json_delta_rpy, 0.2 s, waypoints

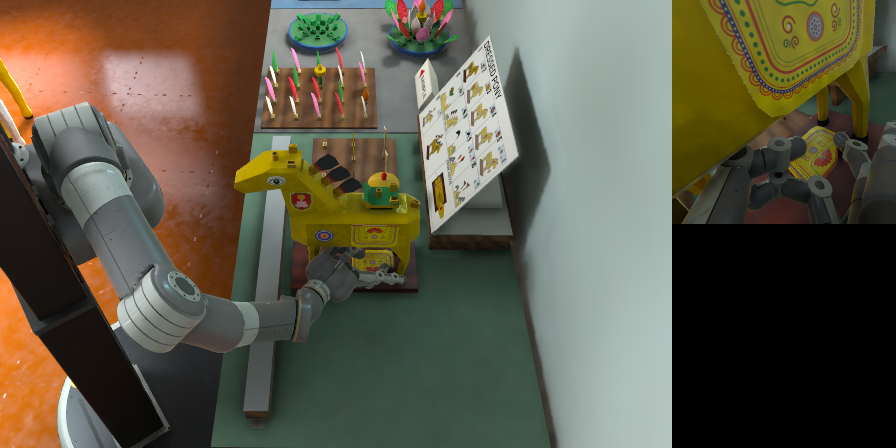R 519 -230 71, 88 41 -25, 30 -87 -39, 40, tips 0 15 157, 30 126 156, 0 78 178, -30 -25 119. Base. Camera -23 -949 1266, 35 52 -78, 82 -57 -1

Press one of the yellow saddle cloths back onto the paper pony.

{"arm": {"position": {"x": 3.6, "y": 6.1, "z": -1.0}, "rotation": {"roll": 1.1, "pitch": -0.1, "yaw": 1.5}, "thumb": {"thumb_x": 0.0, "thumb_y": -0.3, "thumb_z": -0.1}, "index": {"index_x": 0.0, "index_y": 2.4, "index_z": -2.6}, "middle": {"middle_x": 0.0, "middle_y": 1.0, "middle_z": 1.0}, "ring": {"ring_x": 0.0, "ring_y": 0.2, "ring_z": -0.7}}, "base": {"forward": -0.1, "left": 0.0, "turn_left": 0.0}}
